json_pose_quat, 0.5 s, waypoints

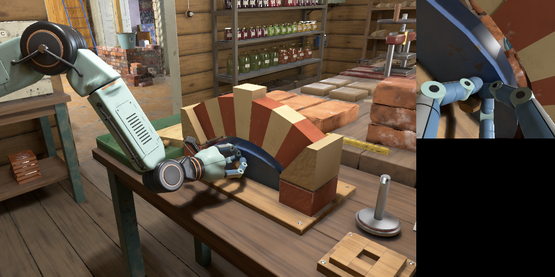R 567 -446 73, 98 -11 -15, -3 -87 49, 4, tips 0 -13 144, -2 -1 141, -11 8 143. Base. Camera -78 -928 454, 68 63 -37, 67 -75 -4
{"arm": {"position": [0.567, -0.446, 0.073], "rotation": [0.205, 0.741, 0.153, 0.621], "gripper": 0.004, "thumb": [0.000, -0.013, 0.144], "index": [-0.002, -0.001, 0.141], "middle": [-0.011, 0.008, 0.143]}, "base": [0.000, 0.000, 0.000]}

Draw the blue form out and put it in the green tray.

{"arm": {"position": [0.554, -0.444, 0.058], "rotation": [0.219, 0.705, 0.145, 0.658], "gripper": 0.024, "thumb": [0.000, 0.011, 0.128], "index": [-0.029, -0.017, 0.115], "middle": [0.014, -0.008, 0.122]}}
